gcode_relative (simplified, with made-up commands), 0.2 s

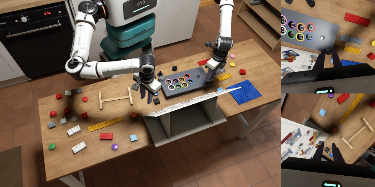R 479 -201 154, 0 0 -100, -98 -19 0, 34. L 536 209 81, 0 0 -100, -13 99 0, 27. Base. Camera 928 -543 1046, -46 31 -83, 57 82 -1

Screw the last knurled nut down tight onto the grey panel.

T2 G91 G1 X0.3 Y1.2 Z-5.1 A0.0 B0.0 C0.0 S0.4
